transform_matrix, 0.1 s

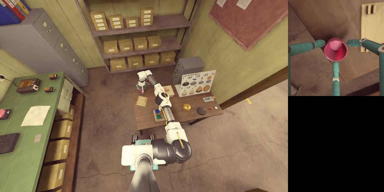R 708 1 868, 0 0 -100, -63 78 0, 55, tips 0 -34 200, 29 17 200, -30 17 200. Base. Camera 50 -6 1940, 47 -1 -88, -3 -100 0
matrix: -0.779 -0.627 -0.003 0.708 -0.627 0.779 0.002 0.001 0.002 0.003 -1.000 0.868; gripper: 0.055; thumb: 0.000 -0.034 0.200; index: 0.029 0.017 0.200; middle: -0.030 0.017 0.200
base: 0.000 0.000 0.000

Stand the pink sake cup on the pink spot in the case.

matrix: -0.779 -0.627 -0.001 0.709 -0.627 0.779 0.001 0.001 0.000 0.002 -1.000 0.865; gripper: 0.045; thumb: 0.000 -0.029 0.200; index: 0.024 0.014 0.200; middle: -0.025 0.014 0.200
